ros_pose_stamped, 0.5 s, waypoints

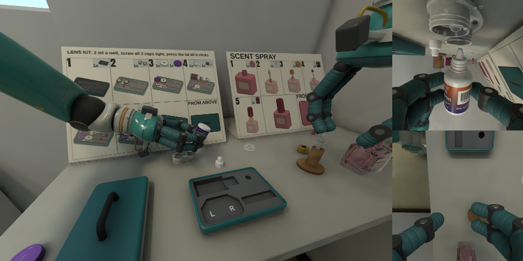R 313 -289 131, -1 0 -100, 100 6 -1, 32, tips 0 -25 145, 12 24 147, -12 24 147. L 467 -95 66, -13 -95 -27, 99 -14 0, 26, tips 0 22 145, 12 -21 146, -12 -21 146. Base. Head -14 26. Camera 194 -23 216, 87 -22 -44, -25 -97 0
right_pose: {position: {x: 0.3132, y: -0.2885, z: 0.1306}, orientation: {x: -0.687, y: -0.726, z: 0.002, w: 0.003}}
right_gripper: {position: 0.0320}
right_thumb: {thumb_x: 0.0000, thumb_y: -0.0251, thumb_z: 0.1455}
right_index: {index_x: 0.0115, index_y: 0.0240, index_z: 0.1467}
right_middle: {middle_x: -0.0115, middle_y: 0.0240, middle_z: 0.1467}
left_pose: {position: {x: 0.4672, y: -0.0950, z: 0.0664}, orientation: {x: 0.602, y: 0.524, z: -0.454, w: 0.395}}
left_gripper: {position: 0.0256}
left_thumb: {thumb_x: 0.0000, thumb_y: 0.0217, thumb_z: 0.1452}
left_index: {index_x: 0.0115, index_y: -0.0210, index_z: 0.1464}
left_middle: {middle_x: -0.0115, middle_y: -0.0210, middle_z: 0.1463}
base: {forward: 0.0000, left: 0.0000, turn_left: 0.000}
head: {pan: -0.249, tilt: 0.450}

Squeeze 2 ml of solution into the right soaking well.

right_pose: {position: {x: 0.3132, y: -0.2885, z: 0.1302}, orientation: {x: -0.687, y: -0.726, z: 0.002, w: 0.003}}
right_gripper: {position: 0.0322}
right_thumb: {thumb_x: 0.0000, thumb_y: -0.0259, thumb_z: 0.1455}
right_index: {index_x: 0.0115, index_y: 0.0241, index_z: 0.1467}
right_middle: {middle_x: -0.0115, middle_y: 0.0237, middle_z: 0.1465}
left_pose: {position: {x: 0.4673, y: -0.0950, z: 0.0661}, orientation: {x: 0.602, y: 0.524, z: -0.454, w: 0.395}}
left_gripper: {position: 0.0118}
left_thumb: {thumb_x: 0.0000, thumb_y: 0.0094, thumb_z: 0.1405}
left_index: {index_x: 0.0115, index_y: -0.0102, index_z: 0.1427}
left_middle: {middle_x: -0.0115, middle_y: -0.0104, middle_z: 0.1426}
base: {forward: -0.0007, left: 0.0001, turn_left: 0.000}
head: {pan: -0.249, tilt: 0.448}
